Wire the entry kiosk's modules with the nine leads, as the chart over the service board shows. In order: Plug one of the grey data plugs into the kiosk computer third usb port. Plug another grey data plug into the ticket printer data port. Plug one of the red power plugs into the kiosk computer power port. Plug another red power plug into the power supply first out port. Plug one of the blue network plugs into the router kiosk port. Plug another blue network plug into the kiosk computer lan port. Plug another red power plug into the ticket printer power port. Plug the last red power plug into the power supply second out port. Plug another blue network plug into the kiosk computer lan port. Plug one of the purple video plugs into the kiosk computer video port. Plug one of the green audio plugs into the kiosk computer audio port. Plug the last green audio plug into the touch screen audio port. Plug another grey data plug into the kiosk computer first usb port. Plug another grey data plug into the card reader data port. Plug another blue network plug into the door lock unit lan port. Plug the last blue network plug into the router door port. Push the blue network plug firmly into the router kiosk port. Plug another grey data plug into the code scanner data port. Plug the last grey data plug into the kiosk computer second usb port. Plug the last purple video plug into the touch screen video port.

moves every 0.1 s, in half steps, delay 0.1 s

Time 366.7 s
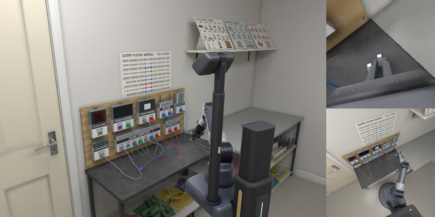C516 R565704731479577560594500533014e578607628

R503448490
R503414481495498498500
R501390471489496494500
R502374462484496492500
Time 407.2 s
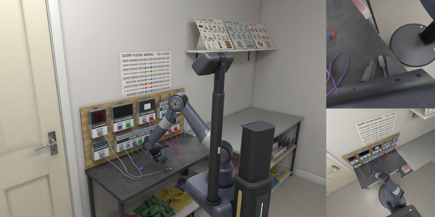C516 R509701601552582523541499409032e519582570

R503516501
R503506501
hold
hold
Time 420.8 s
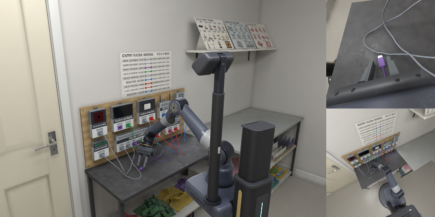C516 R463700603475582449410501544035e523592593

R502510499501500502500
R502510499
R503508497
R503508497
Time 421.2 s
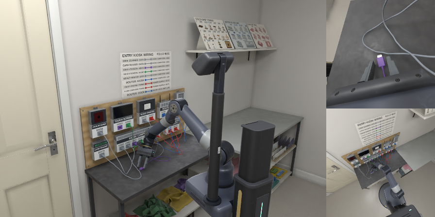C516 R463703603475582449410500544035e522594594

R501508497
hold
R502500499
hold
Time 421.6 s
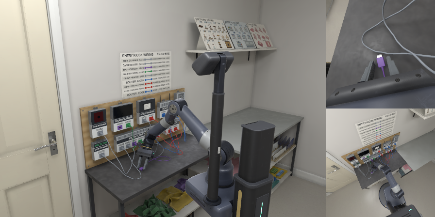C516 R463704602475582449410500544035e522594594

hold
R502498499498498501464
hold
hold
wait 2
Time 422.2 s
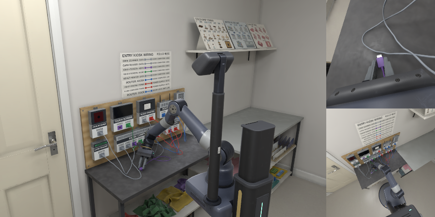C516 R463704602475582448410500543019e522595595

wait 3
R503476503500502500500
R506450504500506500500
R506432504500522500500
R504426500500538500500
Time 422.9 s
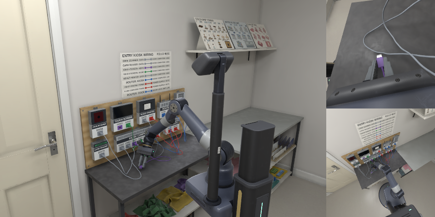C516 R463698603473582449412500547018e526588592

R506430500500546500500
R506440500499550503500
R503444501499552503500
R499446503498552501500
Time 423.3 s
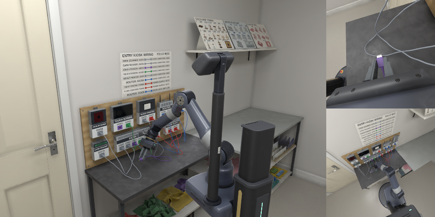C516 R464684603456581462434500575018e536575584

R493444503500554500500
R490444506500554500500
R488444507498552501500
R486444508499552503500
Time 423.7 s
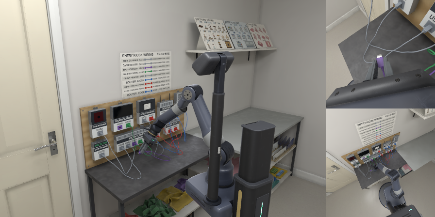C516 R462672605445581482469500595018e544567574

R487444510501552502500
R487446510500552500500
R484444513498552501500
R479446517498552501500
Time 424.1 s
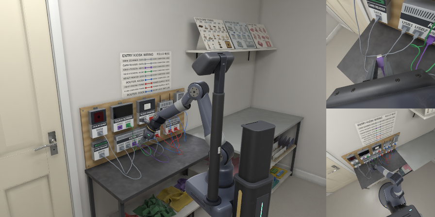C516 R458660607442581505508500600018e549562565

R472448527500554500500
R461450537501554502500
R446456552499554503500
R432462567499550503500
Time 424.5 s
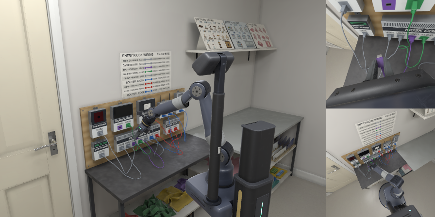C516 R451649614447581527545500589018e546563563

R425470576501546502500
R426478573501540502500
R441490561501526502500
R460498544
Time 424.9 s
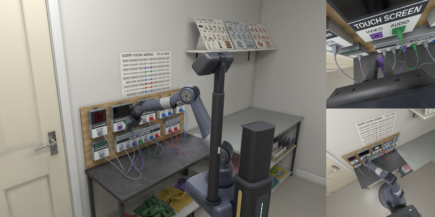C516 R434644629458580542571500571018e531572569

R481500523500502500500
hold
hold
hold
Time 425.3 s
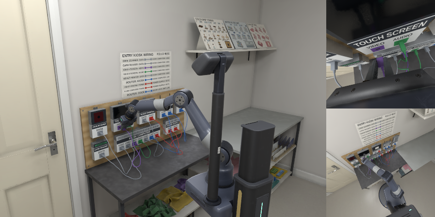C516 R430644634459580543572500569018e528575571

hold
hold
hold
R502498504
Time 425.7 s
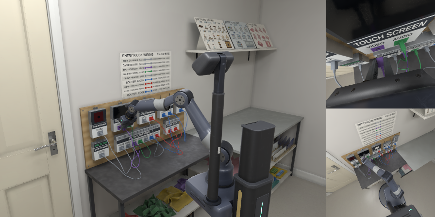C516 R430644634459580543572500569018e528575571

R499498507
R497498508
R495498509
R495498509
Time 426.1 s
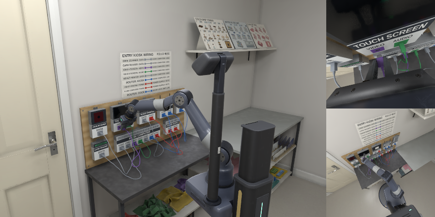C516 R430644635459580543572500569018e527576572

R495496509
R494496507
R494498507
R494498507
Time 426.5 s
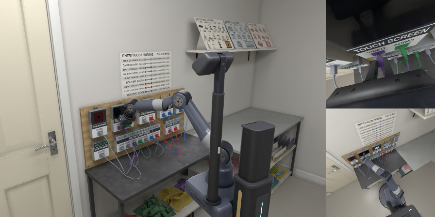C516 R428644637459580543572500569018e525578573

R495498509
R495498509
R493498509
R490498513
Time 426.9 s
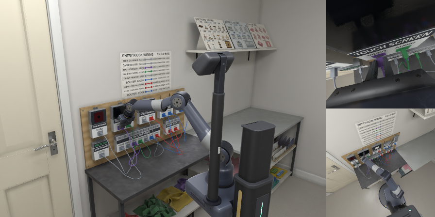C516 R427644638459581543572500569018e524580574

R488498513
R487498516
R489498515503500503500
R486498519
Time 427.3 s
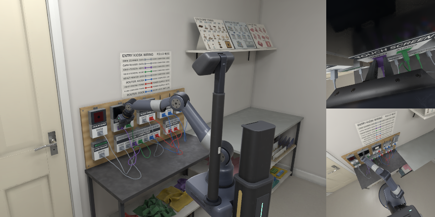C516 R426644639460582542573500569018e522581575

R482500520
R499502503500500500500
hold
hold
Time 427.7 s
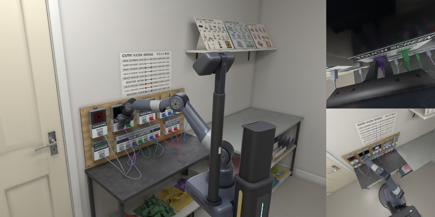C516 R426644639461582542573500568018e522581575

R500502504
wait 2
R503502501
R504502498
hold
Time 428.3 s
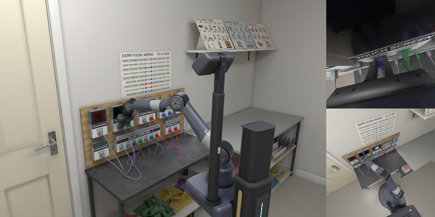C516 R426644639461582542573500569018e523581575

hold
R506502498500500500511
hold
hold
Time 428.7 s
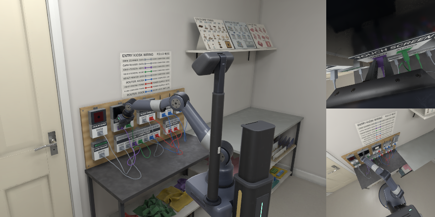C516 R426645639461582542573500569027e523580575

hold
hold
hold
R516490485501500502540
R532482468502500504540
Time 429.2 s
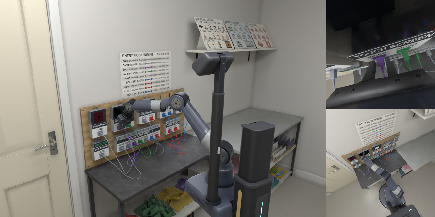C516 R426645638461582542573500569030e524579574

R554472446502498504540
R571468430500498500540
R581462422500500500540
R584460420500500500540
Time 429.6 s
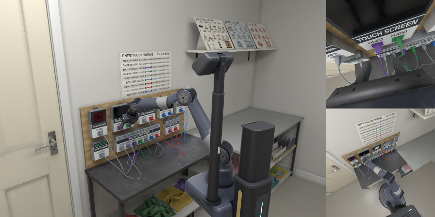C516 R438639626459580543572500569066e539566564

R593454432499498498539
R601452452497496497500
R608452480496494495500
R613452502495492493500
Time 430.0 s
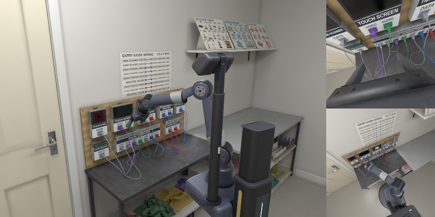C516 R458629613458581541571500571102e560557554

R613452519493490492500
R612452532493490494500
R611454539495488493500
R609456540494488491500
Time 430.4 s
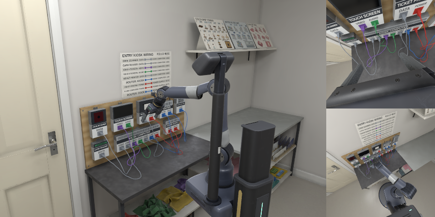C516 R482619617459584535565501576110e576555548

R606456539494490491500
R599456537495490493500
R579466530498492494500
R556476520498494496500
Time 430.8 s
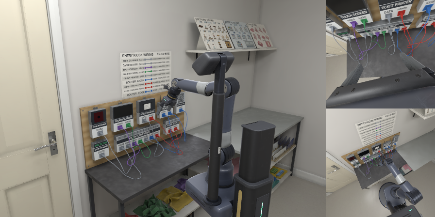C516 R504610624460587528559501581110e582555542

R528488510
hold
hold
hold
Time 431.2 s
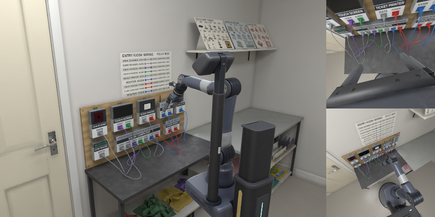C516 R509608626460588527557501582110e582555542

hold
hold
hold
R502500504
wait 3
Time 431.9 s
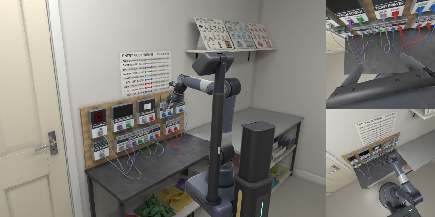C516 R509608627461588527558501582110e582555542

hold
hold
hold
hold
